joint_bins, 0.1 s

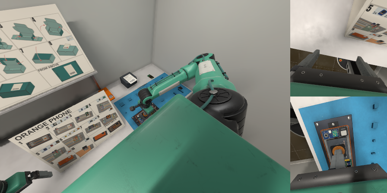R joints 59 64 -97 131 55 -74 -15, 351 -270 40, -1 0 -100, 100 -4 -1, 0. L joints 21 71 -35 137 69 -94 56, 365 333 154, 0 0 -100, 2 -100 0, 110. Torso joints 708. Base. Head -42 53. Camera 109 -49 688, 44 -40 -80, -67 -75 0

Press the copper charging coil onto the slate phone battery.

127 128 128 127 127 128 128 1 128 128 128 128 128 128 128 255 128 128 128 128 128 128
